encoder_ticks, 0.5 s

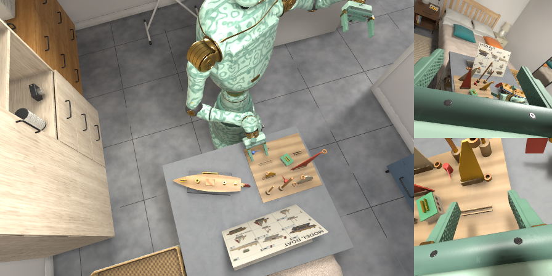R joints 0 22 -32 107 -2 -77 -91, 435 -230 111, 71 -22 -67, -36 -93 -7, 72. L joints -1 53 39 132 -94 68 -20, 386 306 570, 70 -70 -13, -66 -70 27, 110. Torso joints 478. Base. Camera 627 -636 1414, -33 19 -93, 64 76 -7
2047,2299,1683,3264,2025,1171,1010,72,2037,2656,2487,3553,975,2825,1821,110,478,0,0,2048

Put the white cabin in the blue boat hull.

2315,2259,1377,3021,2046,1236,1105,72,2036,2654,2487,3553,975,2825,1819,110,479,0,0,2048
